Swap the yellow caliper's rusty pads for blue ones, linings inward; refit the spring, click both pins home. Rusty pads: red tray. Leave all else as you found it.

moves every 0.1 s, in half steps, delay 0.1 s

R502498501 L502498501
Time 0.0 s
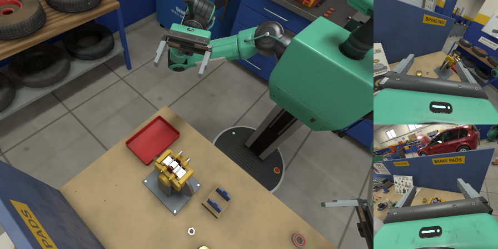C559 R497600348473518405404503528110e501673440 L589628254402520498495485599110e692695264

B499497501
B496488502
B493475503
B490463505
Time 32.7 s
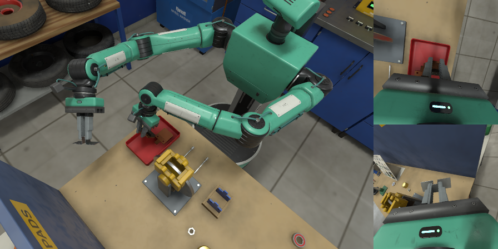C559 R424657325502554416406529516014e457666448 L463702351477594474425500567017e564651336

hold
L503496499
hold
hold
L503512502
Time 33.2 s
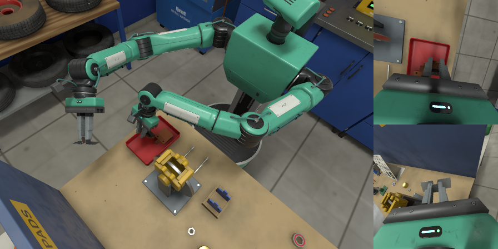C559 R424657325502554416406529516014e457666448 L463702351477594474425501567017e564651336

L503528502
L503542502
L503544499
L499536494
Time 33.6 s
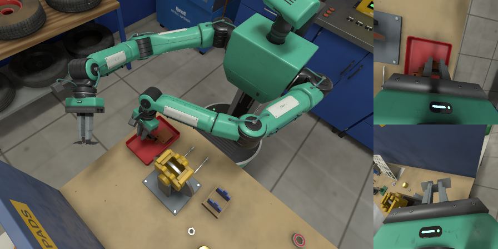C559 R424657325502554416406529516014e457666448 L463711351477594474425501567017e564655336

L495528489
L488528485
L485536480
L485542480500500500500
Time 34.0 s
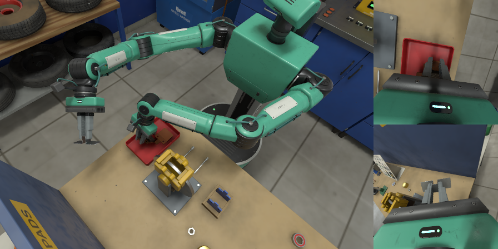C559 R425657325502554416406529516014e457666448 L460717348478594474425500567018e562659338

L490542483
L492534490
L496526495
L499518497
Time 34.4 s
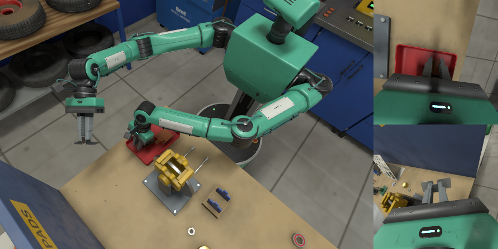C559 R425657325502554416406529516014e457666448 L458724345478594475425501566018e561663340

L501516498499500502516
L501510498
L501504498
hold
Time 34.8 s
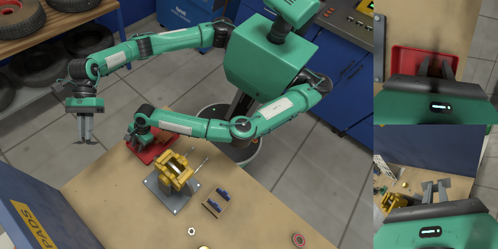C559 R424657325502554416406529516014e457666448 L457727345478594474425500567034e561665341

hold
hold
L508480506500500500506
L517458511499500502500
L533434515498500503500
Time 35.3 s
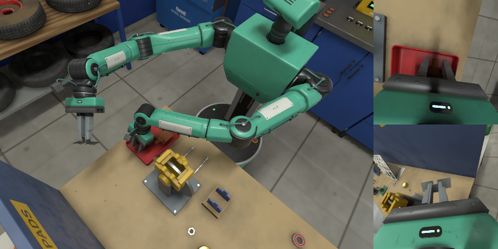C559 R424657325502554416406529516014e457666448 L458724346478594474425501566040e562662339

L554420517494500506500
L578430509489500509500
L597448502484500513500
L606464496482500517500
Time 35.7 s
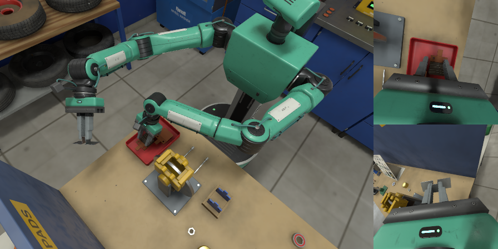C559 R424657325502554416406529516014e457666448 L470710348472591468425500567040e573652325

L607468495482500517500
L608470490483500515500
L608472483483500515500
L610476473484500513500e579474450
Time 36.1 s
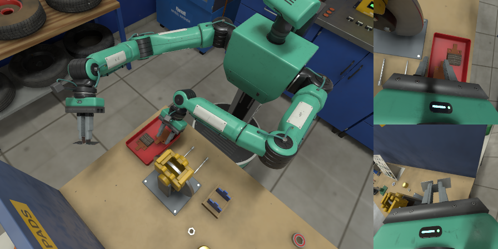C559 R424657325502554416406529516014e457666448 L492703346461581457426500567040e588645312

L608480464487500513500e586478451
L603484454488500511500e592486453
L599488446489500509500e597494456
L593492440490500508500e605498458
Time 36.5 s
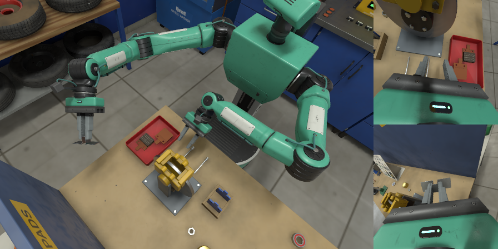C559 R425657325502554416406529516014e457666448 L514699338453572449426500567040e608642302

L591496436491500506500e612502462
L589496432493500507500e620508468
L589496432493500507500e625510475
L590496430491500506500e632510483
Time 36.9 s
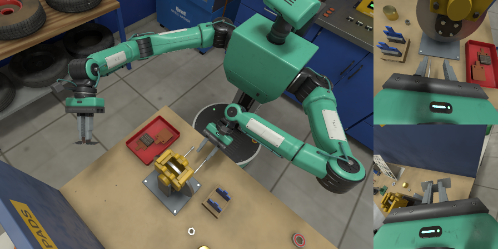C559 R425657325502554416406529516014e457666448 L533698324449566445426500567040e634642295

L589496432491500506500e631512494
L589496432491500506500
L581496436493500507500
L560504439494500506500
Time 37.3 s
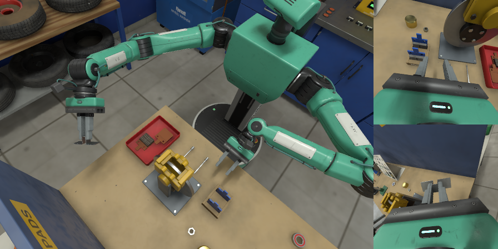C559 R425657325502554416406529516014e457666448 L552698309446560441426500568040e663646295

L537514445e568518514
L511518459497500501500e530510506
L492514476e501506498
L491508489
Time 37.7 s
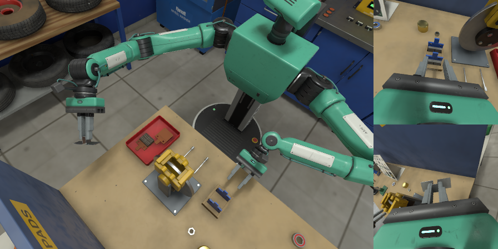C559 R425657324502554416406529516014e457666448 L558701299445557440427501568040e672649297

hold
hold
hold
hold
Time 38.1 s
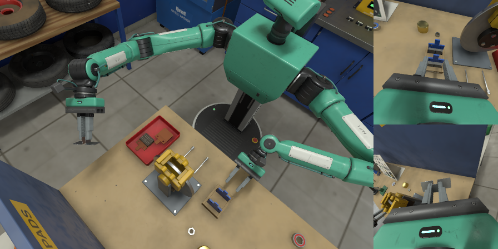C559 R425657324502554416406529516014e457666448 L557702298445557439426501568040e672649297

hold
hold
hold
L501500503
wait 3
L492506494
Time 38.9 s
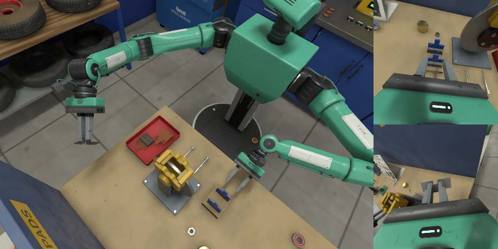C559 R425657324502554416406529516014e457666448 L557702298445557439426501568040e672650297

L486514486502498501500
L480522479
L478524476500498500500
L482518481
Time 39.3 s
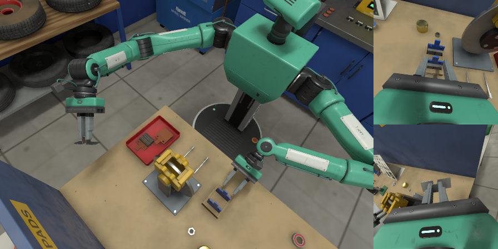C559 R425657324502554416406529516014e457666448 L554706294445558439426500567040e668652296

L486512488500500500460
L494504494e487496498
L498500499
hold
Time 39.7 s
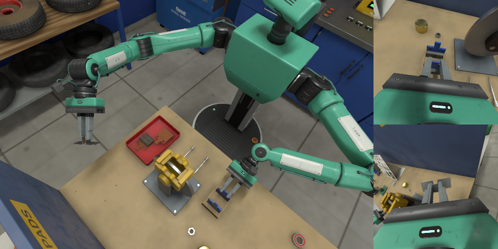C559 R425657324502554416406529516014e457666448 L551708291446558439426500567017e666651295

hold
hold
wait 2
L501480503
L502460501
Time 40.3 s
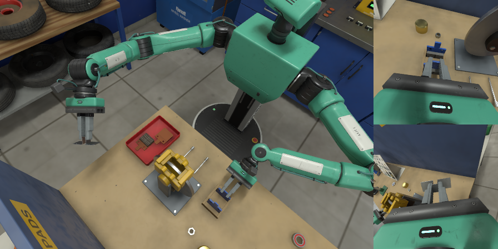C559 R425657324502554416406529516014e457666448 L551708291446558439426500567017e666651295

L502436501
L499420502e503462507
L485404497e491452506
L473396494e479452505
